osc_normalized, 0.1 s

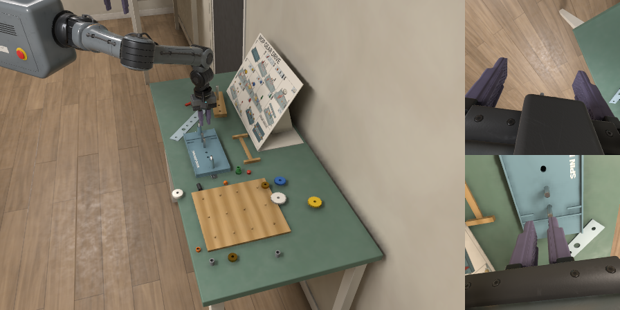R 185 -637 133, 0 -1 -100, -66 75 -1, 19. L 529 19 371, 0 0 -100, 0 -100 0, 94. Base. Camera -939 -1300 1067, 69 33 -65, 43 -90 0

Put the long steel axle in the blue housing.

[0.139, 0.043, 0.013, 0.000, 0.000, 0.000, 0.50, 0.000, 0.000, 0.000, 0.000, 0.000, 0.000, -1.00, 0.000, 0.000, 0.000]
